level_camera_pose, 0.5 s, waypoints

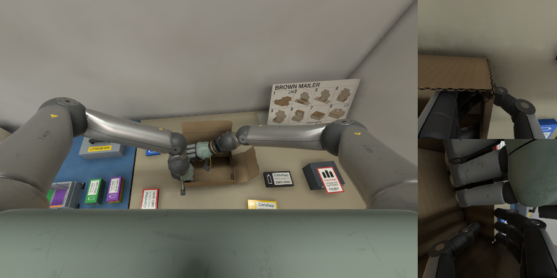R -101 736 320, -79 61 -5, -61 -79 -2, 22, tips 0 -20 145, 23 20 147, 0 19 146, -23 19 146. L -117 779 246, -6 99 12, -100 -6 -5, 4, tips 0 8 145, 23 -15 149, 0 -14 148, -23 -14 148. Base. Head 0 60. Camera 813, 0 87 50, 100 0 0
R475684330421561495439421498022t500500500i500500500m500500500r500500500 L471695311494599512400494495004t500500500i500500500m500500500r500500500 B500500500 E500500

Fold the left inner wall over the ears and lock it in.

R475682330421561495439421498008t500511497i500493499m500494499r500495499 L471695311494599512400494495000t500487494i500511496m500511496r500510496
